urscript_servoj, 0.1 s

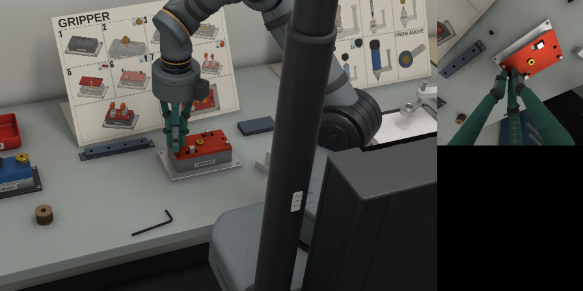R joints 33 -69 32 103 -14 52 -167, 490 132 67, 0 0 -100, 16 -99 0, 14. Torso joints 704. Base. Camera -575 488 951, 72 -31 -62, -36 -93 5
servoj([0.5790, -1.2084, 0.5658, 1.8032, -0.2378, 0.9065, -2.9125])
rq_move(226)
set_torso([0.704])
set_base([0.000, 0.000, 0.0000])

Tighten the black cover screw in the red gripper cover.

servoj([0.5819, -1.2117, 0.5674, 1.8073, -0.2355, 0.8978, -2.9044])
